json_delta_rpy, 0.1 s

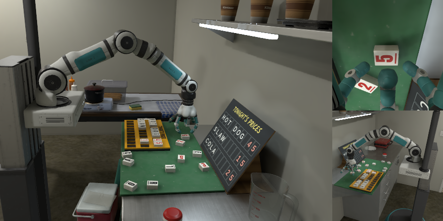R 703 146 58, 0 0 -100, 61 -79 0, 99, tips 0 -119 127, 111 -36 129, 19 26 147, 13 -17 93, -35 -12 147. Base. Camera 365 -1251 653, 15 93 -32, 99 -14 5

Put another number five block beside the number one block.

{"arm": {"position": {"x": 0.2, "y": 0.2, "z": -6.0}}}
